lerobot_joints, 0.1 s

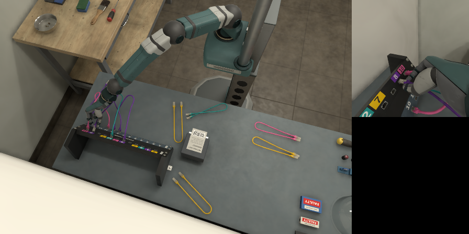R joints -51 66 52 10 62, 560 673 984, -12 69 -71, 99 10 -8, 2, tips 15 34 124, 16 57 125, 7 44 62. Torso joints 674. Base. Camera -3 933 2090, 16 -35 -93, -95 -30 -5
{"j1.pos": -50.9, "j2.pos": 65.6, "j3.pos": 52.3, "j4.pos": 10.1, "j5.pos": 62.2, "grip.pos": 2, "thumb_x.pos": 14.5, "thumb_y.pos": 33.9, "thumb_z.pos": 123.6, "index_x.pos": 16.0, "index_y.pos": 56.8, "index_z.pos": 124.8, "middle_x.pos": 6.7, "middle_y.pos": 44.4, "middle_z.pos": 62.5, "t1.pos": 674.2, "forward.pos": 0.0, "left.pos": 0.0, "turn_left.pos": 0.0}

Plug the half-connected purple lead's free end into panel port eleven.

{"j1.pos": -50.9, "j2.pos": 66.0, "j3.pos": 51.8, "j4.pos": 10.3, "j5.pos": 62.2, "grip.pos": 0, "thumb_x.pos": 16.3, "thumb_y.pos": 47.6, "thumb_z.pos": 119.1, "index_x.pos": 17.9, "index_y.pos": 43.1, "index_z.pos": 119.5, "middle_x.pos": 6.6, "middle_y.pos": 44.5, "middle_z.pos": 62.5, "t1.pos": 674.2, "forward.pos": -0.1, "left.pos": 0.0, "turn_left.pos": 0.0}
